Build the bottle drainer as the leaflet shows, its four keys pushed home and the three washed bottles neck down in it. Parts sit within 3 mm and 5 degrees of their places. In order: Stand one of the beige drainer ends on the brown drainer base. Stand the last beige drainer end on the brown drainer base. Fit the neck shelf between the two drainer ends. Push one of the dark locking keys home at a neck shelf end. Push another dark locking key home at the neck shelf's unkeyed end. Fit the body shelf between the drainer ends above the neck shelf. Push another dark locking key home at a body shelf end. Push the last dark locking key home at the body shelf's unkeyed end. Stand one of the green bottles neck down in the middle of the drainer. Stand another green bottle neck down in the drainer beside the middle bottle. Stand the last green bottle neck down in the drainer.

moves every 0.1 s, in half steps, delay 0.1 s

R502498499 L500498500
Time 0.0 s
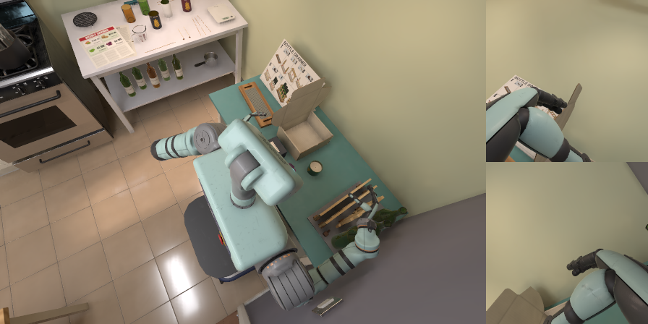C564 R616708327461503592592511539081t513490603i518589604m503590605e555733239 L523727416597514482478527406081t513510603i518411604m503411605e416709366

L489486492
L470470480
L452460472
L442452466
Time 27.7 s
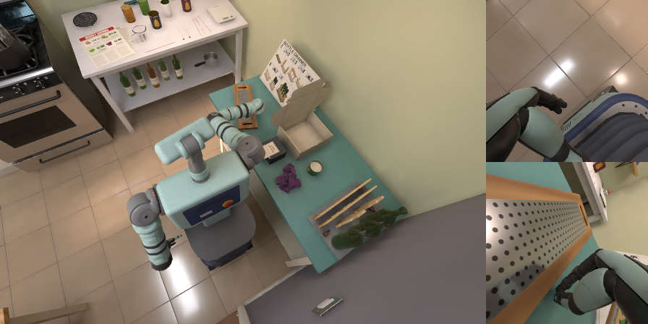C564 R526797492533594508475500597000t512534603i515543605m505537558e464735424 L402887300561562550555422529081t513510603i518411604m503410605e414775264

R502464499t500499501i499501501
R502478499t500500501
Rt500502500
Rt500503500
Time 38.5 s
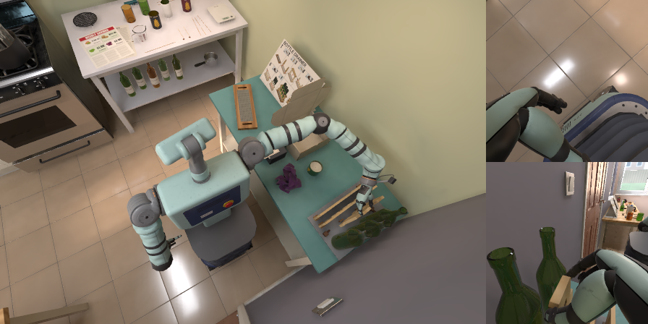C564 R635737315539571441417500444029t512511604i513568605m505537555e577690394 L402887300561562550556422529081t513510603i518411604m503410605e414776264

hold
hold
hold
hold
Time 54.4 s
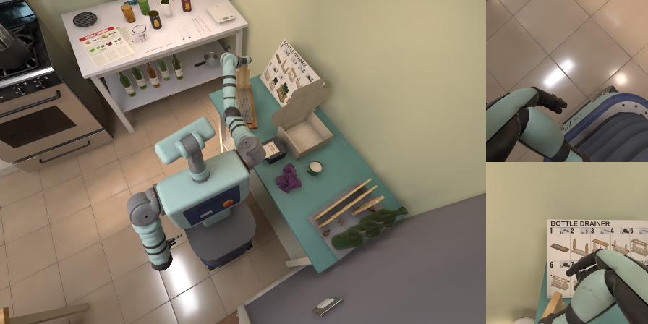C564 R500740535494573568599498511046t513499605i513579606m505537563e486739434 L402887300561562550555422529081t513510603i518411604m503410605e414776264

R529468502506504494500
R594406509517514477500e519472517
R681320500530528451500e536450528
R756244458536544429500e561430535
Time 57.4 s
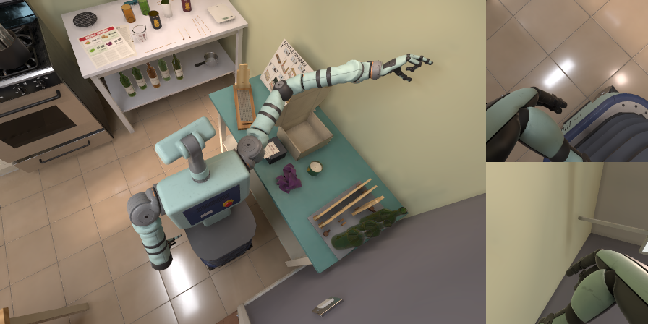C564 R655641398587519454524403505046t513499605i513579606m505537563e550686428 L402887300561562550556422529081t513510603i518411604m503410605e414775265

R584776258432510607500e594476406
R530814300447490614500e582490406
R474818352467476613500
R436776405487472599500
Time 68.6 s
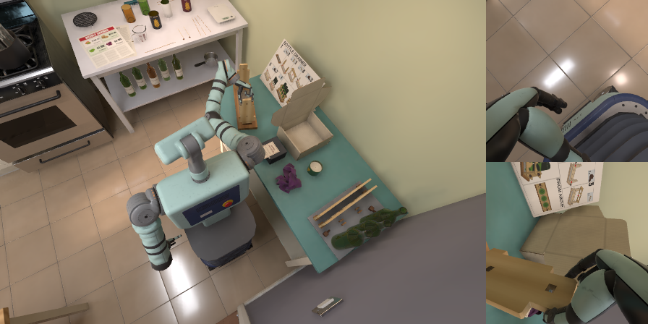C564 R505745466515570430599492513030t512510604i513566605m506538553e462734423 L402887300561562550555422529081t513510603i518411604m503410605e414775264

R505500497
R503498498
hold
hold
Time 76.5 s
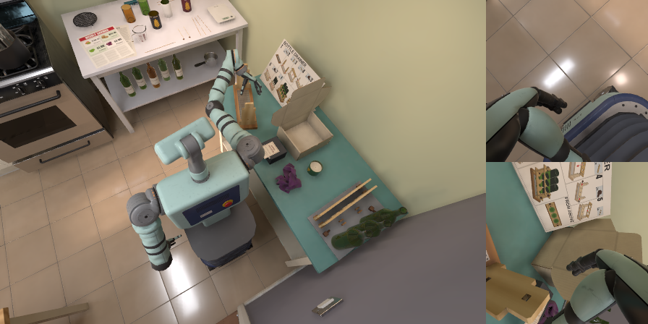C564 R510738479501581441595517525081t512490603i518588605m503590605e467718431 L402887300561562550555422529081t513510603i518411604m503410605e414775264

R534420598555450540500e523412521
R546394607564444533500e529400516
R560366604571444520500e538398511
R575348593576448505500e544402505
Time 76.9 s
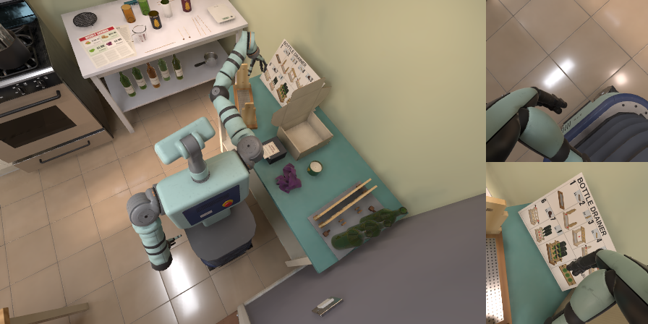C564 R520716503494598482571517568081t512490603i518588605m503590605e474696435 L402887300561562550555422529081t513510603i518411604m503410605e414776264

R589338574577458491500e542406497
R601342549573470482500e542412488
R602358527562484476500e540426485
R595380511553494475500e536442487
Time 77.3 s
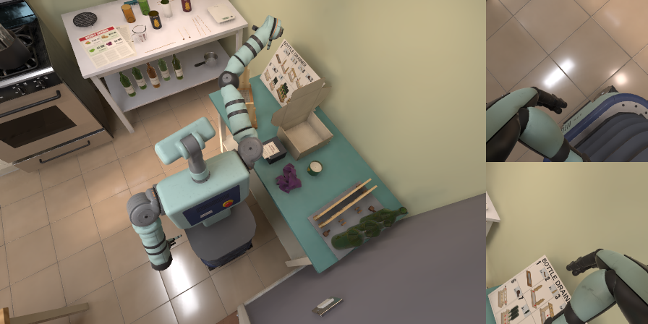C564 R541682517503595532552471580081t512490603i518587605m503590605e485676433 L402887300561562550555422529081t513510603i518411604m503410605e414775264

R577412498538500478500e525460488
R553442493524504486500e515474489
R527470494512502493500
hold
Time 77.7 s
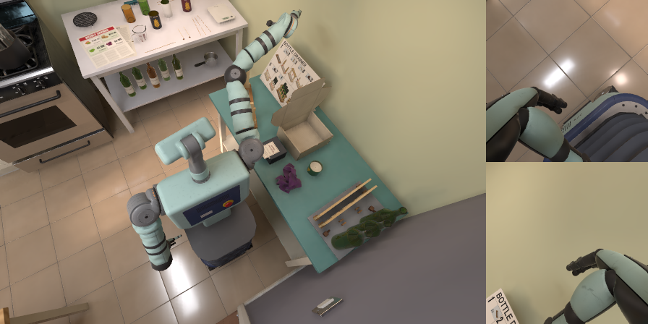C564 R554669518513586550548451573081t512490603i518587605m503590605e490669431 L402887300561562550556422529081t513510603i518411604m503410605e414776264

hold
hold
R501496497
R504494495502502499500
R527476492509504495500
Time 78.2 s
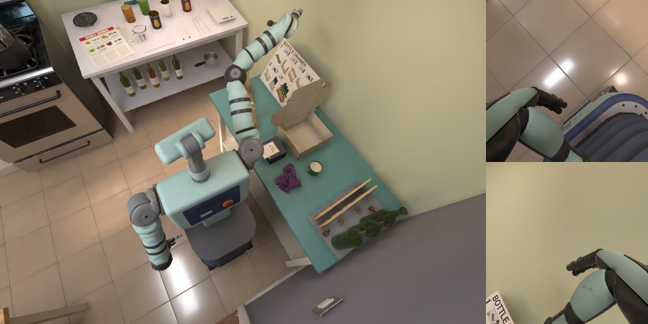C564 R554669518514585550548450572081t512490603i518587605m503590605e490670431 L402887300561562550555422529081t513510603i518411604m503410605e414775264

R580436478524510486500
R649388446543524474500
R714352396556544462500e584480499
R754338331560564452500e604480492
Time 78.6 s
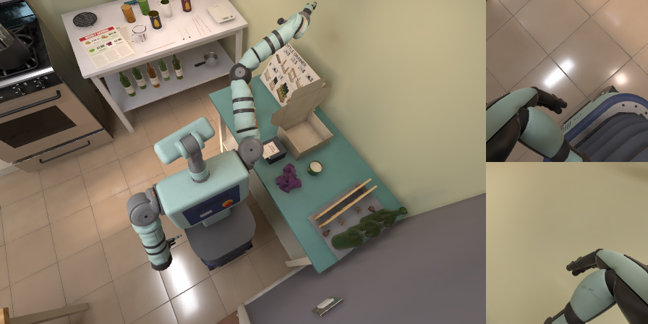C564 R579650510533568565547428551081t512490603i518587605m503590605e503666432 L402887300561562550555422529081t513510603i518411604m503410605e414775264

R758350264557582450500e613490489
R729382218547596457500e612498483
R676424213536596471500e604506481
R617462251525582484500e584516483
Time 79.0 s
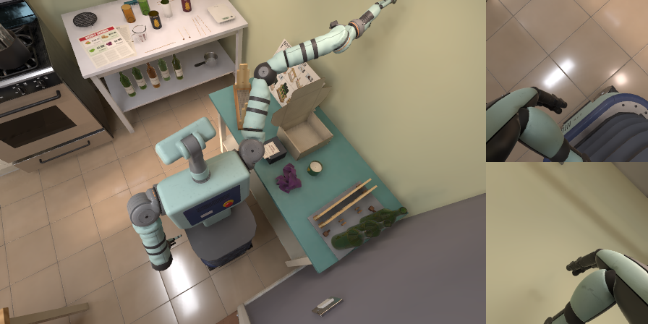C564 R633621457586527544533406493081t512490603i518587605m503590605e527663427 L402887300561562550556422529081t513510603i518411604m503410605e414776264

R569484319516560491500e561516486
R530492405509534495500
R505496468
R496496493
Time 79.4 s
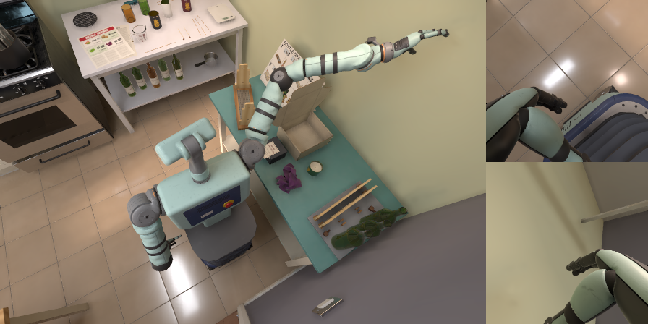C564 R648618423597519513522406473081t512490603i518587605m503590605e535664425 L402887300561562550556422529081t513510603i518411604m503410605e414776264

hold
hold
hold
hold
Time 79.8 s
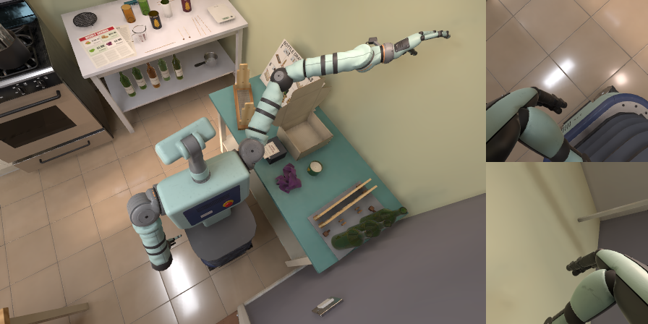C564 R647618423597519512521406473081t512490603i518587605m503590605e535665425 L402887300561562550556422529081t513510603i518411604m503410605e414776264

R495496498
hold
hold
hold
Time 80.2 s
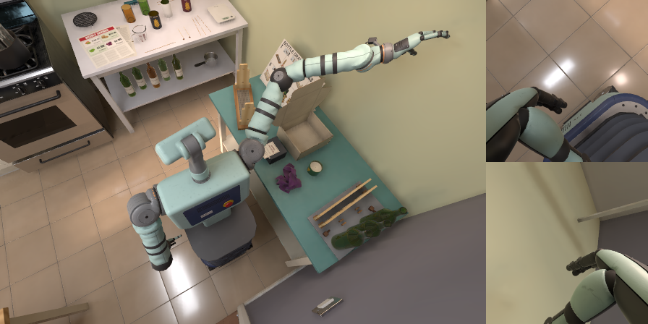C564 R647618423597519512521406473081t512490603i518587605m503590605e535665425 L402887300561562550556422529081t513510603i518411604m503410605e414776264

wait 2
R505500484501506502500
R521516443504520507500
R541544385507538517500
R555584332510554531500e548498471
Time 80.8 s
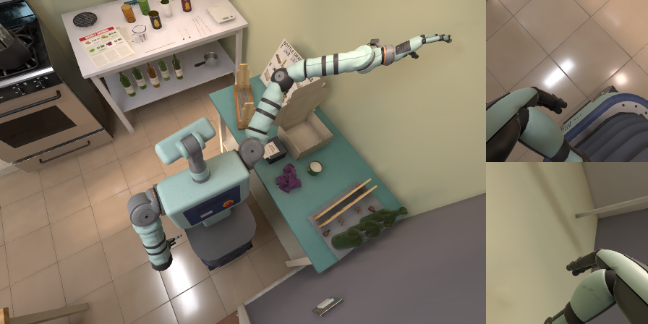C564 R651621414597523502522408469081t512490603i518587605m503590605e538664422 L402887300561562550556422529081t513510603i518411604m503410605e414776264

R555630295513566548500e562506463
R539682283517572566500e570510456
R507722296520568585500e572518453
R474744331527556597500e571526451
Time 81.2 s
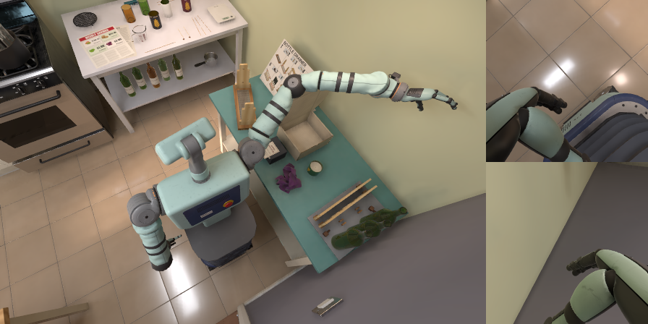C564 R660657369570561463536425445081t512490603i518587605m503590605e553666413 L402887300561562550556422529081t513510603i518411604m503410605e414775264

R445742377532542599500e567532451
R429718423536528592500e556536457
R428678462538516580500e547538465
R440628488533508559500
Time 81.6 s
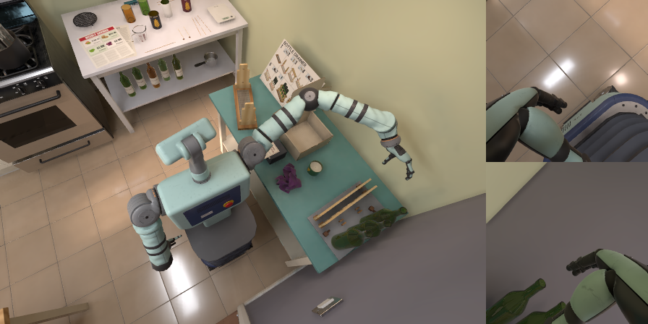C564 R647709345502596472555475420081t512490603i518587605m503590605e565674404 L402887300561562550556422529081t513510603i518411604m503410605e414775264

R458576498522504536500
R478530501512502516500
hold
R497498502
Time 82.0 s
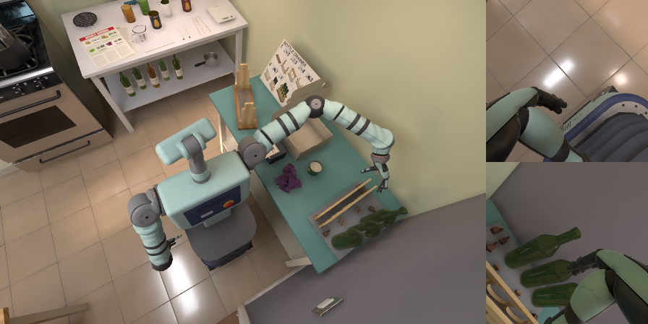C564 R639724344479597485556500417081t512490603i518587605m503590605e568676402 L402887300561562550556422529081t513510603i518411604m503410605e414775264

hold
hold
hold
hold
R497494502
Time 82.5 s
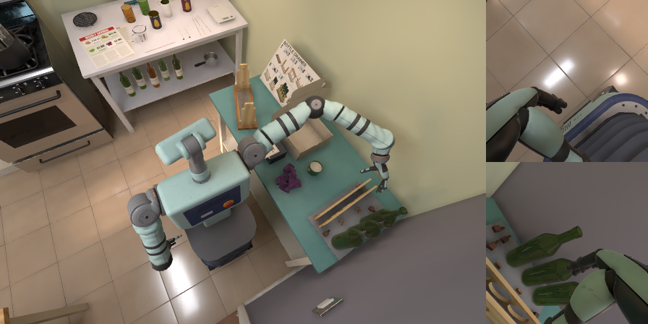C564 R639724345478597486555500417081t512490603i518587605m503590605e568676402 L402887300561562550556422529081t513510603i518411604m503410605e414775264

hold
hold
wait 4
Rt500506501i500498500m500498500
Rt500512501i500493500m500492500
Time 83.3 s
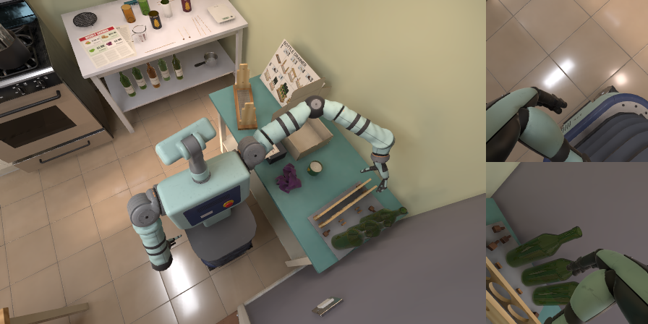C564 R639724345479597486555500417081t512491603i518587605m503590605e568676402 L402887300561562550556422529081t513510603i518411604m503410605e414775264

Rt500516501i500489500m500487500
Rt500513500m500488500
Rt500512500i500491499m500488500
Rt500513500i500488500m500488500
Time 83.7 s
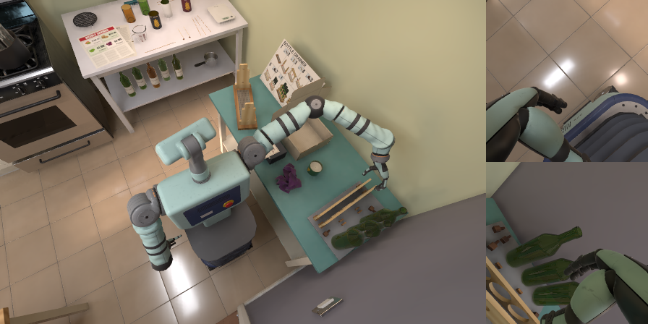C564 R639724345479597486555500417056t513507604i517575605m503576605e568676402 L402887300561562550556422529081t513510603i518411604m503410605e414775264

Rt500514500i500487500m500488500
Rt500506500i500488500m500488500
Rt500504500i500495500m500489500
Rt500503500i500495500m500495500
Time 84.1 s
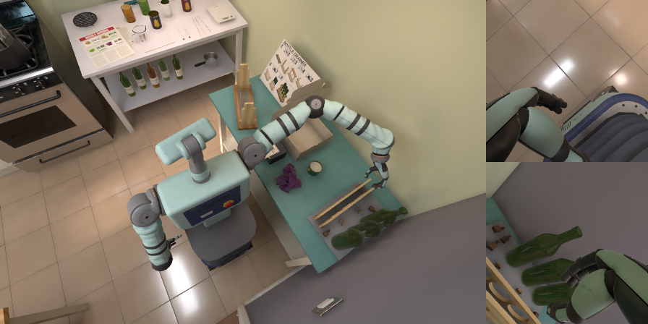C564 R639724345479597486555500417031t513518604i517561605m503562605e568676402 L402887300561562550556422529081t513510603i518411604m503410605e414775264

Ri500496500m500496500
Rt501500500i500499500m500499500
Rt501505499i500496500m500497500
Rt500501500i501500500m500499500
R497498499t500507498i500496499m500498499
